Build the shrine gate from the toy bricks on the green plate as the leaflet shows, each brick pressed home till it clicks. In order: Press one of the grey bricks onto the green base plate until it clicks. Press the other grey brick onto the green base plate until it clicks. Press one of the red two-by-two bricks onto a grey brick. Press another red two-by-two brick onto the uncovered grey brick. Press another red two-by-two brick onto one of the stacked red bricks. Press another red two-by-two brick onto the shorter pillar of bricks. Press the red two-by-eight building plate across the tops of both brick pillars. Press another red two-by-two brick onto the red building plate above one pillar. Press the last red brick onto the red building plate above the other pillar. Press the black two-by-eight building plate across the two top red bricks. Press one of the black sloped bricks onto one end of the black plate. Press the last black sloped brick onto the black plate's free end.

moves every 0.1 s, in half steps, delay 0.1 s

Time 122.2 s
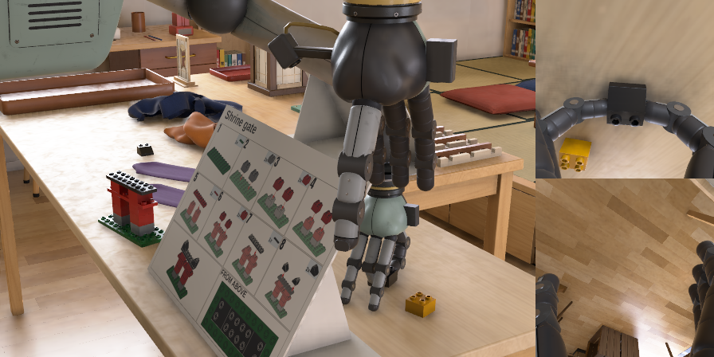C518 R522553402500600500542500591126t500425645i523574647m500574647r477574647e463444371 L546635530504600496557501582026t500523628i523407637m500480630r477410639e481528554

L484474514501502498500i500502502r500506503
L473470523r500506503
L456466538498504499500r500506503
L442464553498506499500r500505502
L431466567498506499500
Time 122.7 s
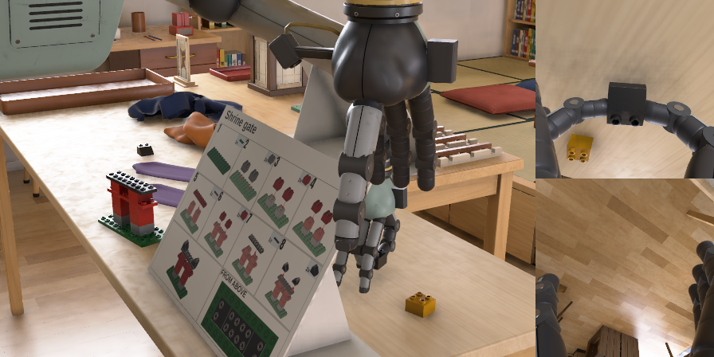C518 R522553402500600500542500591126t500425645i523574647m500574647r477574647e463444371 L541628535505600496558500581026t500523628i523412641m500480630r477418643e479525571

L423468572498508499500
L418468576498508499500
L419468574497508501500e437478595
L419470574499506502500e436472585
L422470573500506500500
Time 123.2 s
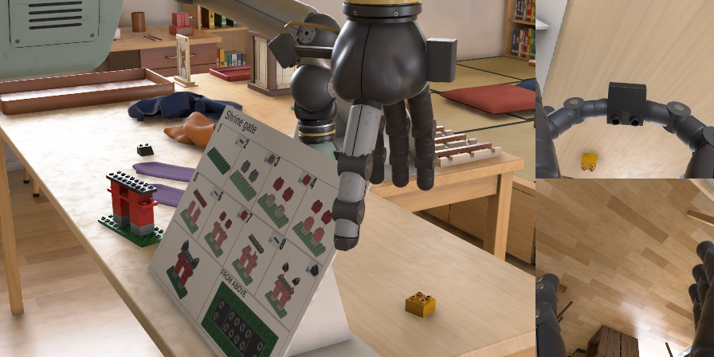C518 R522552402500600500542500591126t500425645i523574647m500574647r477574647e463444371 L520620555506600495564500577026t500523628i523413641m500480630r477422645e463521602

L422470573498506499500
L420468577497508501500
L421470575497508501500
L420470572498506499500
L413470565500506500500
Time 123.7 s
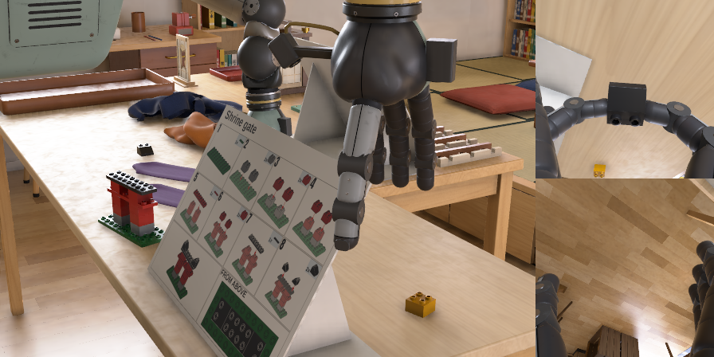C518 R522552402500600500542500591126t500425645i523574647m500574647r477574647e463444371 L499611575507600493568501573026t500523628i523413641m500480630r477422645e440514622

L407470552500506500500
L398470529500506500500e401472532
L393472507497508501500e408472522
L393474488497508501500
L394480477500506500500
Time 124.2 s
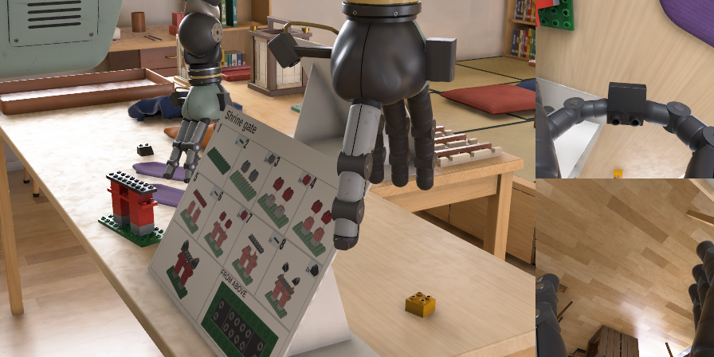C518 R522552402500600500542500591126t500425645i523574647m500574647r477574647e463444371 L472603585507599492573501568026t500523628i523413641m500480630r477422645e412506631

L401496472500506500500
L415512476497506501500
L443524485497506501500
L469532492497506501500
L488528497
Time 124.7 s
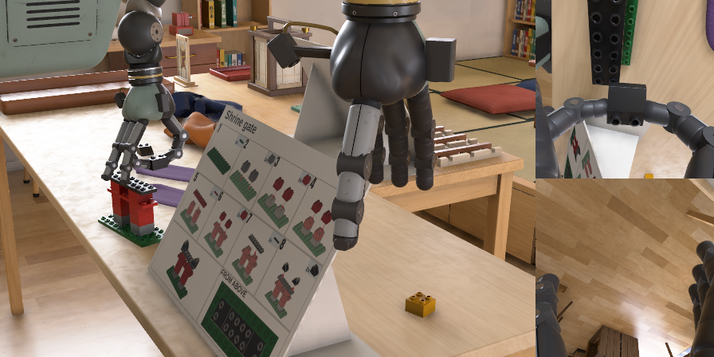C518 R522552402501600500542500591126t500425645i523574647m500574647r477574647e463444371 L449604579507599490577501564026t500523628i523413641m500480630r477422645e393506632

L497518498500502500500
L498510499
L497506501
hold
hold
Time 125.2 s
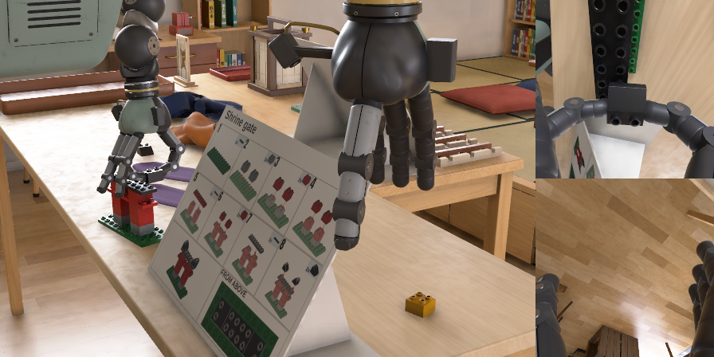C518 R522552402500600500542500591126t500425645i523574647m500574647r477574647e463444371 L448609579506599489578502562026t500523628i523413641m500480630r477422645e392508631

L498500499
hold
hold
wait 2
L499500497
hold
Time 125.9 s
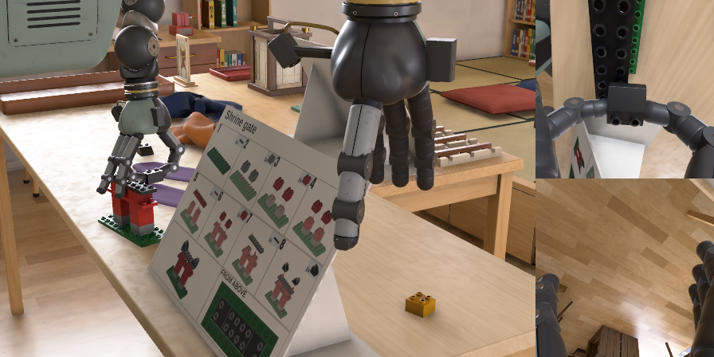C518 R522552402500600500542500591126t500425645i523574647m500574647r477574647e463444371 L448609579506599489578502562026t500523628i523413641m500480630r477422645e392508631

hold
hold
L492500497
L488500492
L485500490501500498500t500489496m500520488r500501501
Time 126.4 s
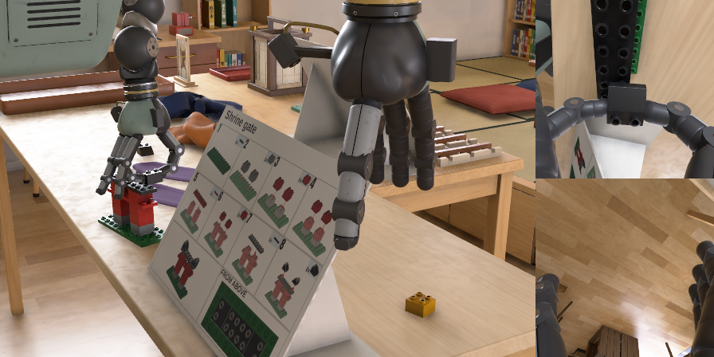C518 R522552402500600500542500591126t500425645i523574647m500574647r477574647e463444371 L447609578506599489578502562026t500523628i523413641m500480630r477422645e392508631

L487502491
L490502494
L493502496499500497500
L495504497
L496504500500500500500
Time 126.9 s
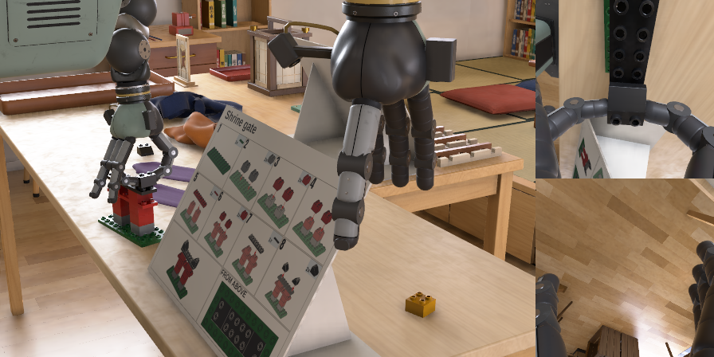C518 R522552402500600500542500591126t500425645i523574647m500574647r477574647e463444371 L445610576508599490578500563026t500524629i523413641m500480630r477422645e390509631

L498504499
L500504500
L500508500
L499512502498500499500
L499514502497500498500
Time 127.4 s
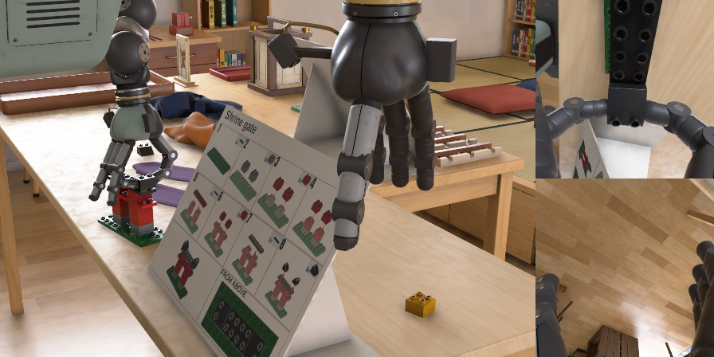C518 R522552402500600500542500591126t500425645i523574647m500574647r477574647e463444371 L445611576508599490578500562026t500523628i523413641m500480629r477423645e390509631

L499516502498500496500
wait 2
Lt500488495m500519492
hold
Lt500491496i500499499m500515494
L496504502t500497499i500499500m500506499
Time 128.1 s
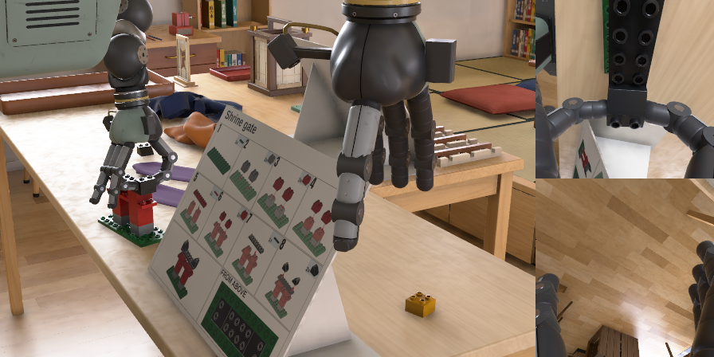C518 R522553402500600500542500591126t500425645i523574647m500574647r477574647e463444371 L445612576510599488578500562026t500523628i523413641m500480628r477423645e388509630

L497498501t500501500m500501500
L497498501i500499499m500499500
L497498501t500501500
Lt500501500
L498498499t500503501m500498500
L498498499t500508500i500496498m500493500r500492496
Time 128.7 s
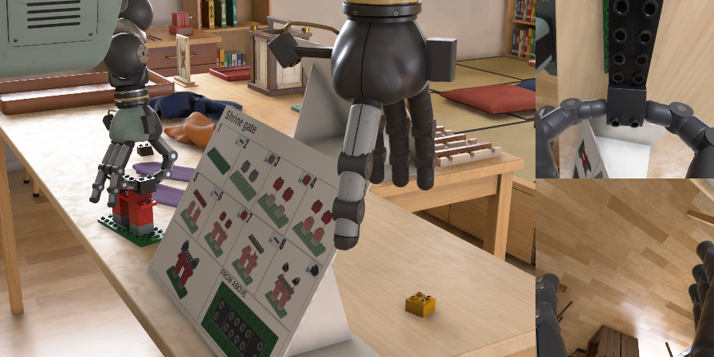C518 R522552402500600500542500591126t500425645i523574647m500574647r477574647e463444371 L444612576509599488578500562030t500525628i523413641m500478629r477423645e388509630

Lt500509501i500490493m500491501r500486492
Lt500505500i500489492m500493501r500483489
Lm500497501r500487491
L497498501i500493494m500499501r500488491
L497492501r500491494
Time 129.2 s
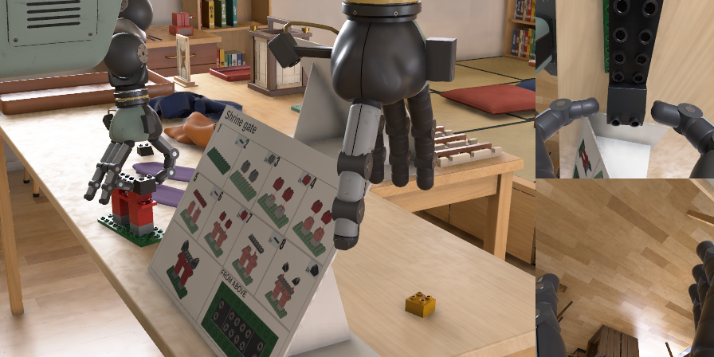C518 R522552402501600500542500591126t500425645i523574647m500574647r477574647e463444371 L445612576509599488578500562045t500533628i523403634m500470630r477407636e388509630

L498482499i500496497
L499474502r500497498
L498466506i500499499
L496454517
L497446531i500498498
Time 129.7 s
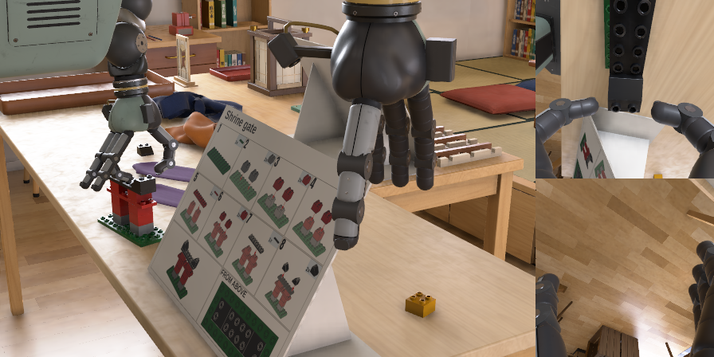C518 R522552402500600500542500591126t500425645i523574647m500574647r477574647e463444371 L444606577510599488578500562046t500533628i523399630m500469631r477397629e386507631

L496460547
L495476559
L497494557
L496506550
L498514529
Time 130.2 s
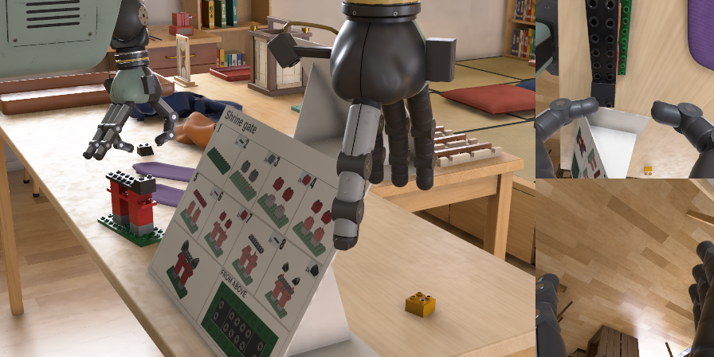C518 R522552402501600500542500591126t500425645i523574647m500574647r477574647e463444371 L444598590510599488578500563045t500533628i523399631m500469631r477398629e376500629

L499514513
L498510503
L497502501
hold
hold
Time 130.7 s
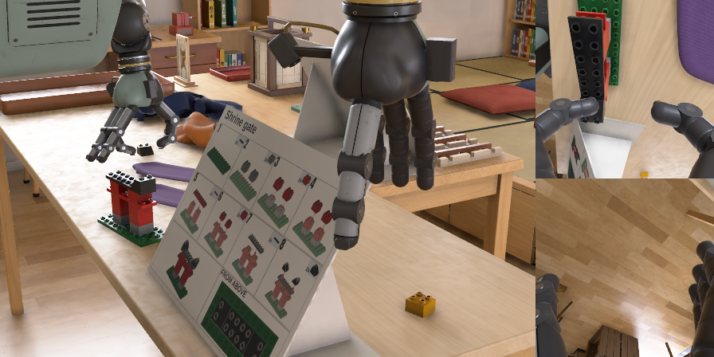C518 R522552402500600500542500591126t500425645i523574647m500574647r477574647e463444371 L443600594509599488578500563045t500533628i523399631m500469631r477398629e375500628

hold
B499507500
B497520500
B494534500
B492545500
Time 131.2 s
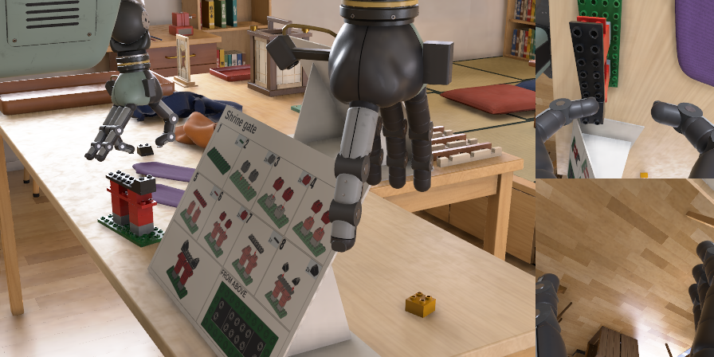C518 R521553403500600500542500591126t500425645i523574647m500574647r477574647e461444374 L442600596509599489578500563045t500533628i523399631m500469631r477398629e372500631

B491554500
B490558500
B490557500
B491555500
B493546500
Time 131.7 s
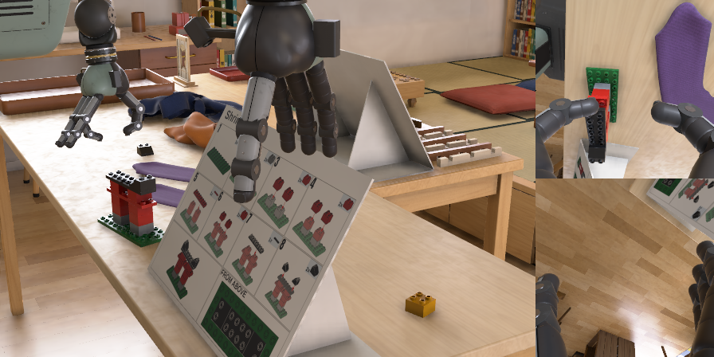C518 R500552428501600500542500591126t500425645i523574647m500574647r477574647e442444397 L422601620510599488578500563045t500533628i523399631m500469631r477398629e353500654

B494537500
B496524500
B498511500
hold
hold
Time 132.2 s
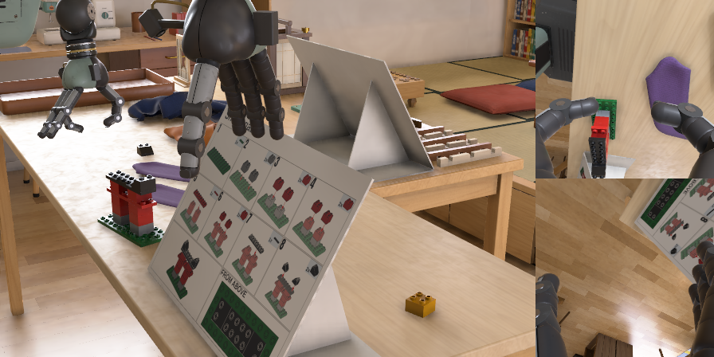C518 R489552442501600499542500591126t500425645i523574647m500574647r477574647e431444410 L411601634510599488578500563045t500533628i523399631m500469631r477398629e343500668

hold
hold
hold
hold
hold
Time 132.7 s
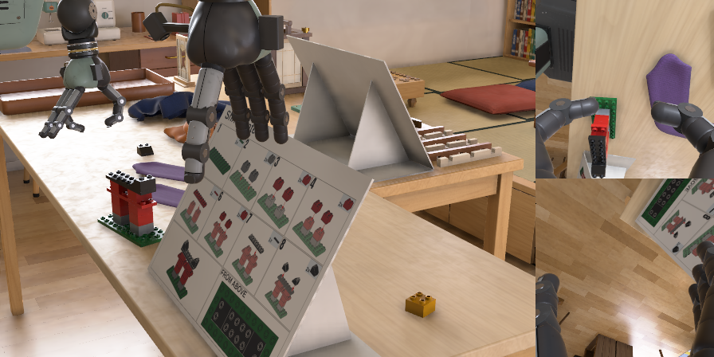C518 R490552441500600500542500591126t500425645i523574647m500574647r477574647e431444410 L412600633509599488578500563045t500533628i523399631m500469631r477398629e343500667

hold
hold
L500502512
L502506527502502501500
L502512544503504502500
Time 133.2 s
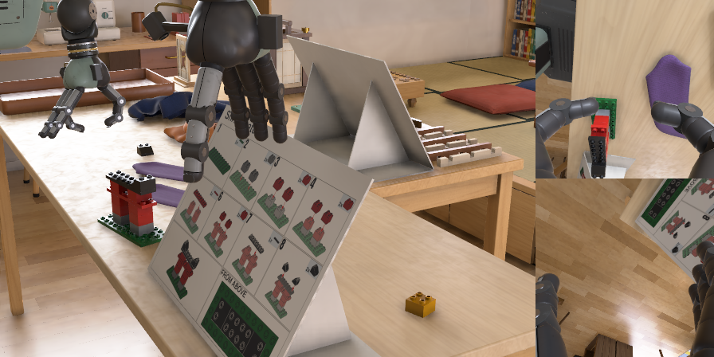C518 R490553441500600500542500591126t500425645i523574647m500574647r477574647e431444410 L412601634509599488578500562045t500533628i523399631m500469631r477398629e342500667

L507516559503506502500
L510522580505506503500
L514526597505506503500
L513528606505506503500
L512528607506504502500
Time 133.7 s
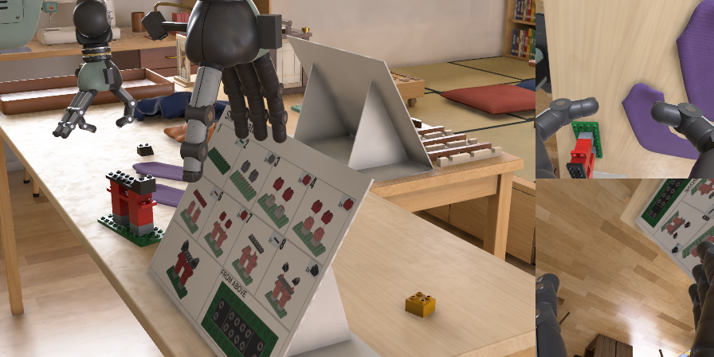C518 R490552441500600500542500591126t500425645i523574647m500574647r477574647e431444410 L414606653506599491581500558045t500533628i523399631m500469631r477398629e345501668

L512528607506504502500
L513528609505506503500
L515528607505506503500
L513528606506506502500e551512506
L513528606506506502500e559512505
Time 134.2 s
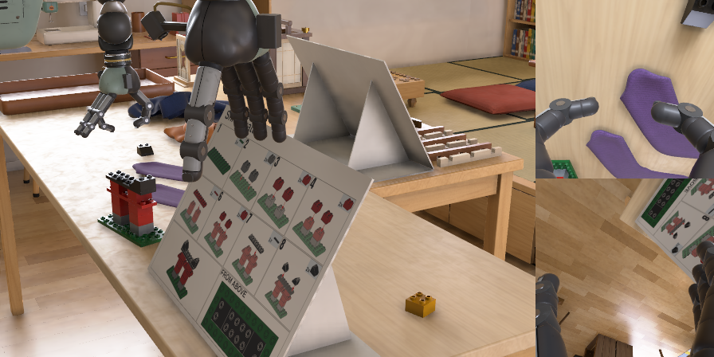C518 R490552441501600500542500591126t500425645i523574647m500574647r477574647e431444410 L417614683503600494584501554045t500533628i523399631m500469631r477398629e355505670

L512528603508504503500
L510522580508504503500
L505514558506504502500
L503506535504504500500
L500504522
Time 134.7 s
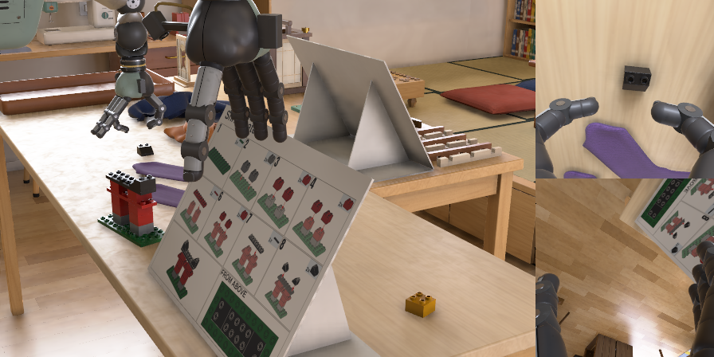C518 R490552441501600500542500591126t500425645i523574647m500574647r477574647e431444410 L420621707501600498587500550045t500533628i523399631m500469631r477398629e370509671

L499502509
L499500502502500501500
hold
hold
L502510494
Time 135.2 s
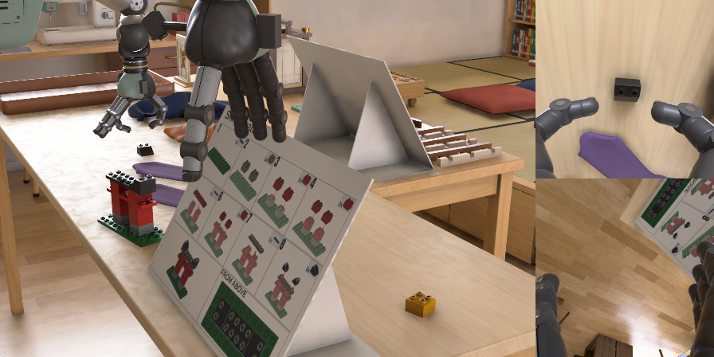C518 R490552441501600500542500591126t500425645i523574647m500574647r477574647e431444410 L421622711500600500587500549045t500533628i523399631m500469631r477398629e373510670

L505522489
L510532485500502500500
L509536487503504499500t500497501i500498498m500502500
L506536490t500497500
L502534494t500494499i500500499m500506498r500502501
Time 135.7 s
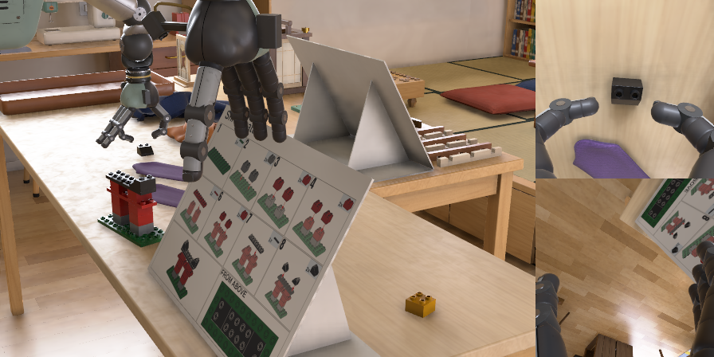C518 R490552441501600500542500591126t500425645i523574647m500574647r477574647e431444410 L423628708500600500588500547045t500532628i523399631m500470631r477398629e376513669

L499524497t500496500i500498498m500502500r500500499
L499516497t500498500m500503500r500499499
L498506499500500500500t500494498i500499499m500509497r500503502
L498500499t500501500i500496496m500500501r500499499
Lt500497499i500498498m500505498r500502502
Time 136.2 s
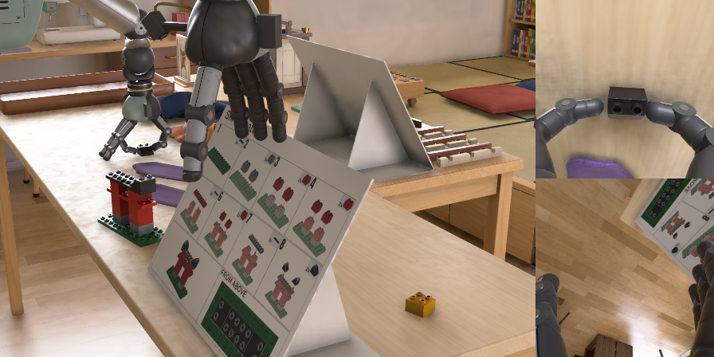C518 R490552441501600500542500591126t500425645i523574647m500574647r477574647e431444410 L423635708500600501588500547034t500527628i523401633m500475630r477398630e379517668

Lt500502501i500495496m500499501r500497498
Lt500497499i500497497m500508498r500501501
Lt500492497i500500499m500514495r500506505
Lt500487495i500504503m500519491
Li500505504m500516492r500506505
